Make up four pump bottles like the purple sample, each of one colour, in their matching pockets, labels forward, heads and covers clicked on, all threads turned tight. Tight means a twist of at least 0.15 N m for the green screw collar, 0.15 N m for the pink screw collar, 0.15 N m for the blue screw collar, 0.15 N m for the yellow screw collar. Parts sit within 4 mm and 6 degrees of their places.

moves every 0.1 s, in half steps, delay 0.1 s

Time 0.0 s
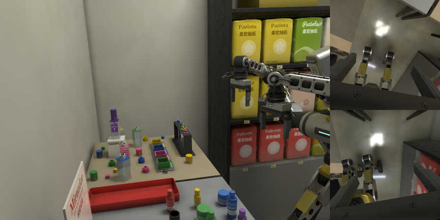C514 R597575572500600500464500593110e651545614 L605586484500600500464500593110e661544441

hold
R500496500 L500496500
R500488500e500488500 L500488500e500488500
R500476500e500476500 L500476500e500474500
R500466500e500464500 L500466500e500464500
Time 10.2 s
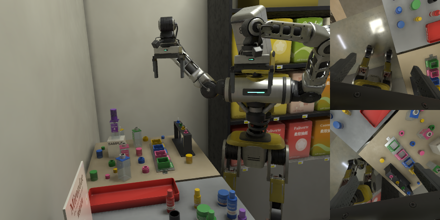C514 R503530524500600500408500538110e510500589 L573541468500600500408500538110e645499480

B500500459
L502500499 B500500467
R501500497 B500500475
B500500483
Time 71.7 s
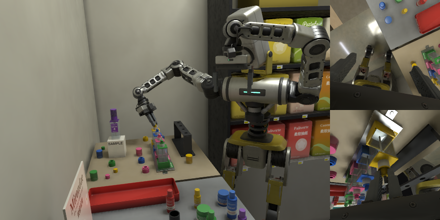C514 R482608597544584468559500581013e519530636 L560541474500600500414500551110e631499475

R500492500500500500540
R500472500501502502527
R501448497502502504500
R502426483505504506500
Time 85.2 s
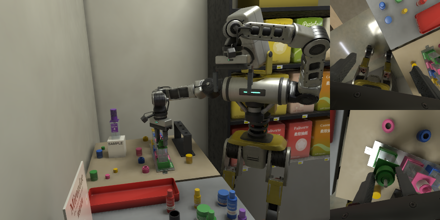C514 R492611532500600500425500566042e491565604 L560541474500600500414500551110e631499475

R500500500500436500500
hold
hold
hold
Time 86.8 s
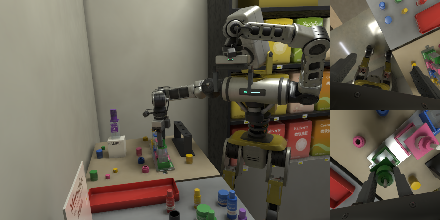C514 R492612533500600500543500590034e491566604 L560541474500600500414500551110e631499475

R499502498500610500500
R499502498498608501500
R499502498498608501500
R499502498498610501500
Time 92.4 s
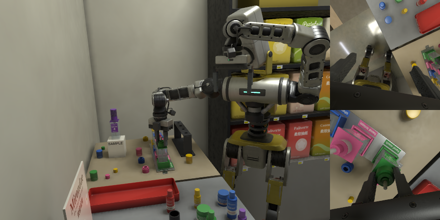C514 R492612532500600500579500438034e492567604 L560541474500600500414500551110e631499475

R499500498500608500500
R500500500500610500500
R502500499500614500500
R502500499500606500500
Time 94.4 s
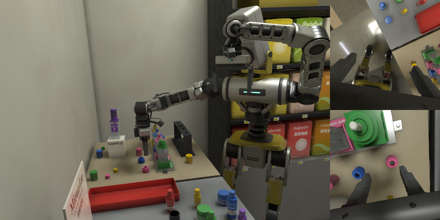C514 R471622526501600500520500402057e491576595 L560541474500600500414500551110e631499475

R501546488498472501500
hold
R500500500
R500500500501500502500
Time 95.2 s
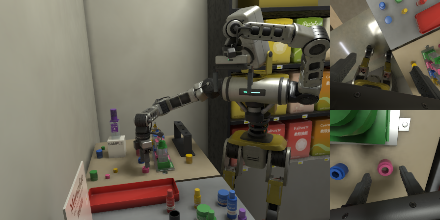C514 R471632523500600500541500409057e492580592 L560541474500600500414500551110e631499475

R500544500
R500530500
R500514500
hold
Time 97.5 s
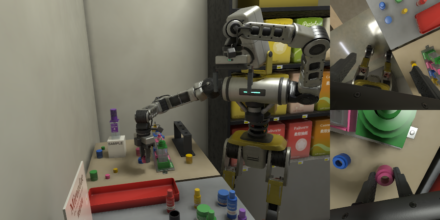C514 R472625524499600500564500423034e491576594 L560541474500600500414500551110e631499475

R522420547502448499500
R528426555500448500500
R535436563500446500500
R540444569502446499500
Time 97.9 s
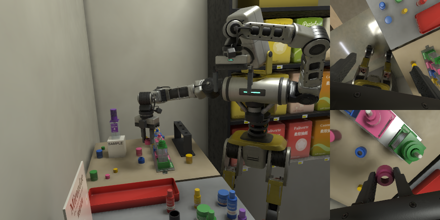C514 R476607534500600500589500455034e491563605 L560541474500600500414500551110e631499475

R544452572502446499500
R544466567499448498500
R533490551499452498500
R521512532499458498500
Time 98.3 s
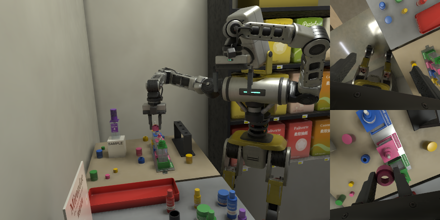C514 R486597550499600500600501495034e501536620 L560541474500600500414500551110e631499475

R509514513502474499500
R502504504
hold
hold
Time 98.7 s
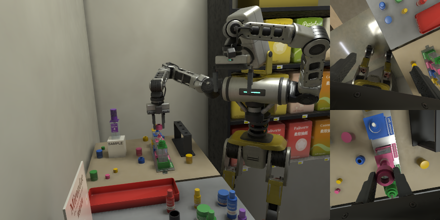C514 R489598554500600500599500516034e505532623 L560541474500600500414500551110e631499475

R500520500
R500540500498500501500
R500544500
R498538501
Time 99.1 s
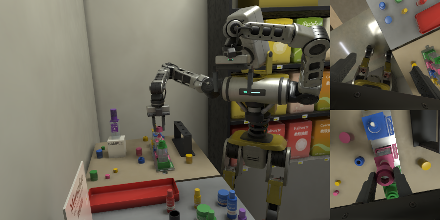C514 R489603554500600500599500515034e505532623 L560541474500600500414500551110e631499475

R500528500
R500520500
R500514500
R500512500
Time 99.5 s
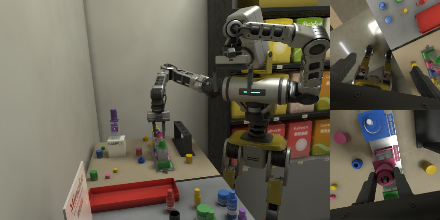C514 R489609554500600500599500516034e503533622 L560541474500600500414500551110e631499475

hold
hold
hold
R500500500500512500500
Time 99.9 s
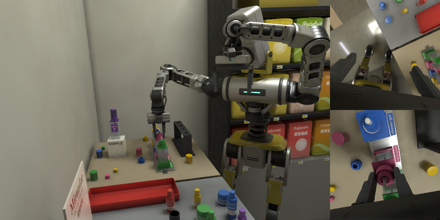C514 R489611554500600500599500516034e503534621 L560541474500600500414500551110e631499475

R500500500500528500500
R499500498500560500500
R499500498500590500500
R500500500500604500500
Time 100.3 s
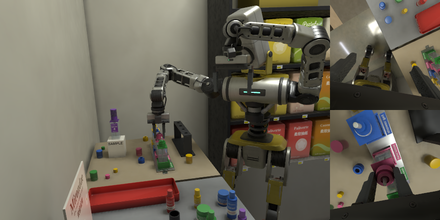C514 R489611554500600500600500491034e503534621 L560541474500600500414500551110e631499475

R500500500500608500500
R500500500500608500500
R500500500500608500500
R500500500500610500500
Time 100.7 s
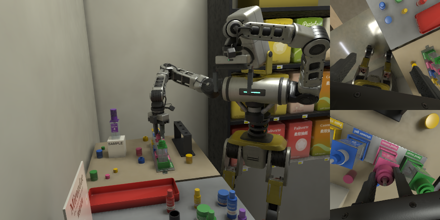C514 R489611554500600500562500422034e503532621 L560541474500600500414500551110e631499475

R500500500500610500500
R500500500500608500500e500502500
R500500500500608500500
R500502500500608500500
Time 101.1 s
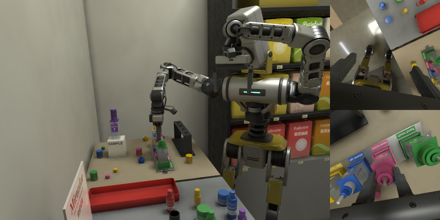C514 R489611554500600500484500401034e503532621 L560541474500600500414500551110e631499475

R500502500500610500500
R500500500500610500500
R499500498500602500500
R499500498500562500500
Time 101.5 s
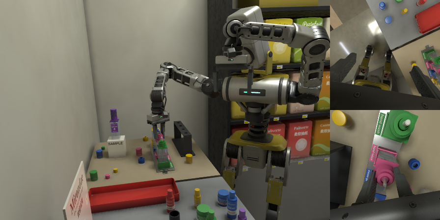C514 R489611554500600500416500446034e503531620 L560541474500600500414500551110e631499475

R500500500500522500500
hold
hold
R500500500500454500510
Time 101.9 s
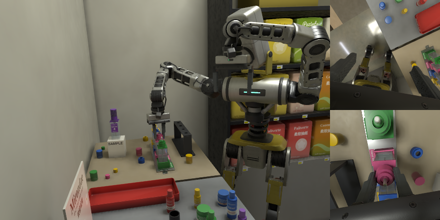C514 R489611554500600501404500471034e503530620 L560541474500600500414500551110e631499475

R499500498500408500508
R500500500500392500500
R500500500500392500500
R500500500500392500500
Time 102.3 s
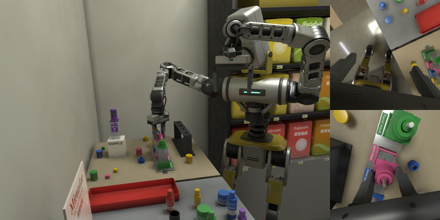C514 R489611554500600500433500425042e503531620 L560541474500600500414500551110e631499475

R500502500500392500500
R500500500500392500500
R500500500500390500500
R500500500500390500500e499508503
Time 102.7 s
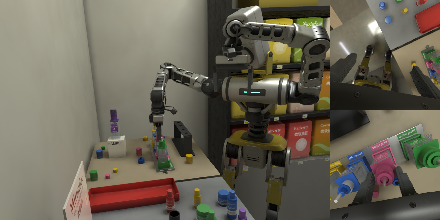C514 R488611554500600500510500400042e503532620 L560541474500600500414500551110e631499475

R500500500500392500500
R500500500500392500500
R502500499500390500500
R502500499500390500500
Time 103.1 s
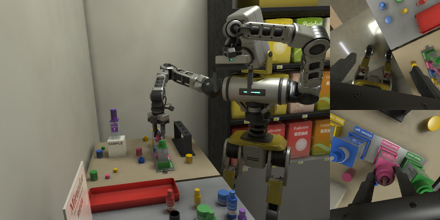C514 R488611554500600500580500440042e503533621 L560541474500600500414500551110e631499475

R500500500500392500500
R500500500500392500500
R500500500500392500500
R500500500500392500500
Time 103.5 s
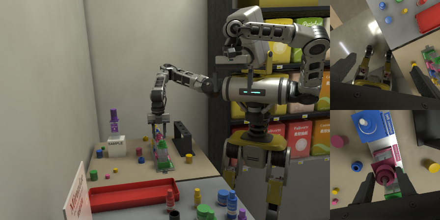C514 R489611554500600500598500519042e503533621 L560541474500600500414500551110e631499475

R500500500500390500500
R500500500500390500500e499510503
R498500501500392500500
R498500501500392500500
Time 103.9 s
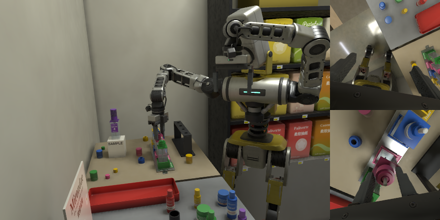C514 R489611554500600500552500586042e503534622 L560541474500600500414500551110e631499475

R500500500500392500500
R500500500500390500500
R500500500500390500500
R500500500500392500500
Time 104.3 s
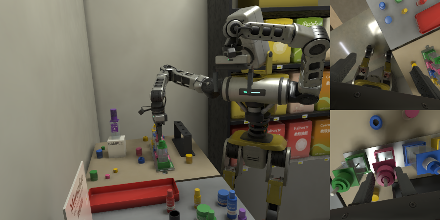C514 R489611554500600500472500596042e503535622 L560541474500600500414500551110e631499475

R500500500500400500500
R500500500500438500500
R500500500500478500500
hold
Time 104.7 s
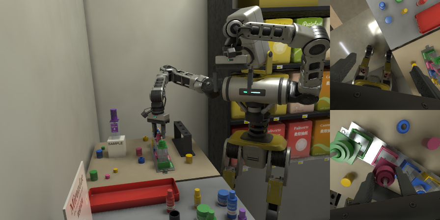C514 R489611554501600500418501557042e503536622 L560541474500600500414500551110e631499475

hold
R500500500501512502484
R500500500500526500500
R500500500500548500500
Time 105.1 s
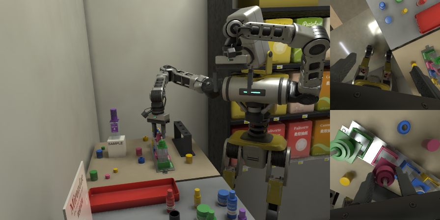C514 R488611554500600500419500558040e503536622 L560541474500600500414500551110e631499475

R500502500500572500500
R502502499500592500500
R502502499500604500500
R502502499499608498500e501502502
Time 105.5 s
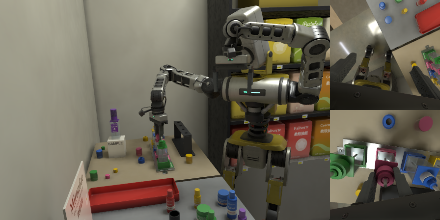C514 R488611554500600500458500591034e503535621 L560541474500600500414500551110e631499475

R500502500499608498500
R502502499500608500500
R502502499500608500500
R501502497498608501500
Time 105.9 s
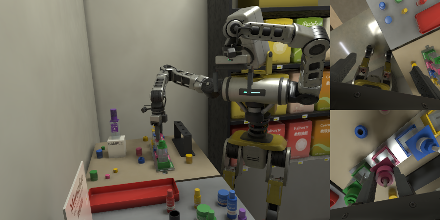C514 R489611554500600500538500592034e503535621 L560541474500600500414500551110e631499475

R499502498497610499500
R500502500497610499500
R500502500500608500500
R501502497500608500500e497504499
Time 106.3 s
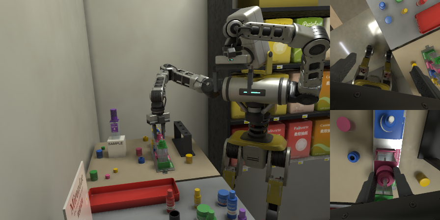C514 R489611554500600500594500534034e503533621 L560541474500600500414500551110e631499475

R499502498500610500500
R499502498500610500500
R500502500500608500500
R500502500500608500500
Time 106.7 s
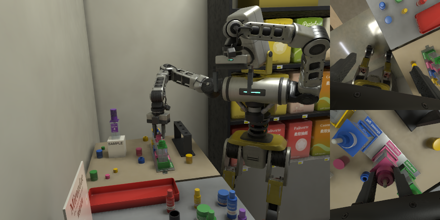C514 R489611554500600500588500453034e503534621 L560541475500600500414500551110e631499475

R500502500500610500500
R500502500500610500500
R500502500500608500500
R500502500500608500500e499502498
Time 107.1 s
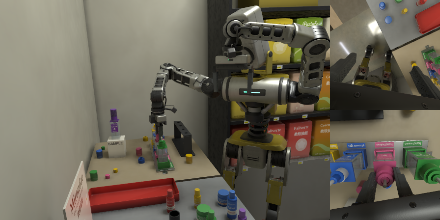C514 R489612554500600500525500403034e503532620 L560541474500600500414500551110e631499475

R500502500500610500500
R500502500500610500500
R498502501500608500500
R498502501500608500500
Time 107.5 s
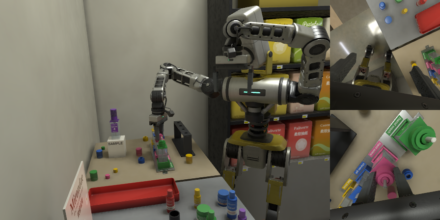C514 R489612554500600500445500416034e503532620 L560541474500600500414500551110e631499475

R500502500500602500500
R500502500500564500500
hold
hold
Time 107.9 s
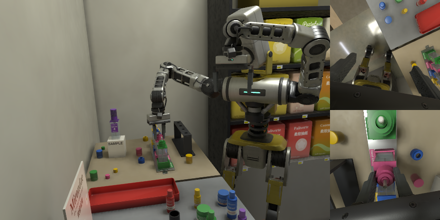C514 R489612554499600500405500469034e503531620 L560541474500600500414500551110e631499475

hold
R500500500500456500510
R500500500500410500508
R500500500500392500500
